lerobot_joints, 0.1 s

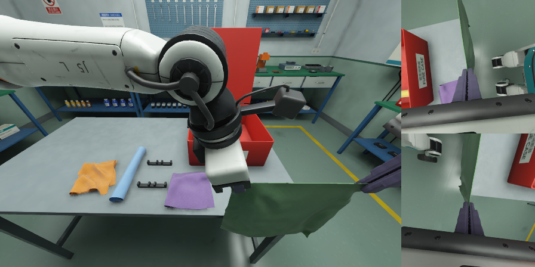R joints 145 85 -113 128 -75 106 -45, 327 -369 1052, 17 -3 -98, 98 -1 17, 2. L joints 118 16 -90 112 -71 68 7, 329 -83 1050, 9 -34 -94, -99 1 -10, 2. Torso joints 332. Base. Head 0 36. Camera 157 0 1317, 81 0 -59, 0 -100 0
{"right_j1.pos": 145.0, "right_j2.pos": 85.5, "right_j3.pos": -113.0, "right_j4.pos": 128.5, "right_j5.pos": -74.8, "right_j6.pos": 106.2, "right_j7.pos": -45.4, "right_grip.pos": 2, "left_j1.pos": 117.5, "left_j2.pos": 15.6, "left_j3.pos": -89.5, "left_j4.pos": 112.4, "left_j5.pos": -70.6, "left_j6.pos": 68.1, "left_j7.pos": 6.6, "left_grip.pos": 2, "t1.pos": 332.3, "forward.pos": 0.0, "left.pos": 0.0, "turn_left.pos": 0.0, "pan.pos": 0.1, "tilt.pos": 36.1}

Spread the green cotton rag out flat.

{"right_j1.pos": 146.6, "right_j2.pos": 83.4, "right_j3.pos": -116.7, "right_j4.pos": 126.4, "right_j5.pos": -75.5, "right_j6.pos": 104.1, "right_j7.pos": -46.2, "right_grip.pos": 0, "left_j1.pos": 116.6, "left_j2.pos": 15.7, "left_j3.pos": -89.9, "left_j4.pos": 110.4, "left_j5.pos": -70.7, "left_j6.pos": 68.5, "left_j7.pos": 4.3, "left_grip.pos": 0, "t1.pos": 332.5, "forward.pos": 0.1, "left.pos": 0.0, "turn_left.pos": 0.0, "pan.pos": 0.1, "tilt.pos": 36.2}
